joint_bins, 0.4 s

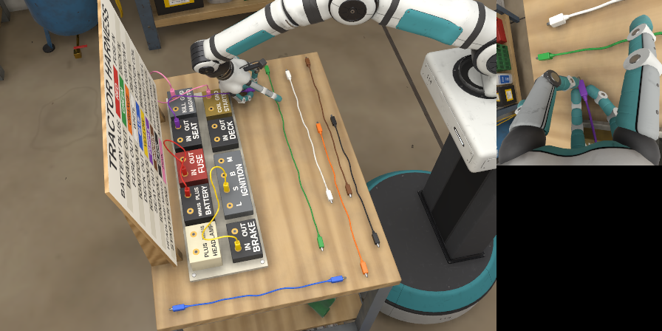R joints 18 65 62 -23 78 -35, 592 -274 21, -48 -24 -84, 75 38 -54, 13, tips 0 -14 144, 100 -33 140, 13 14 146, -9 4 142, -100 -33 139. Torso joints 745. Base. Camera 732 747 1171, -6 -55 -84, -98 18 -5

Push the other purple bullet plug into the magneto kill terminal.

128 129 127 128 129 128 42 128 128 128 130 128 126 128 128 128 129 127 128 125 128 126 128 128 128 128
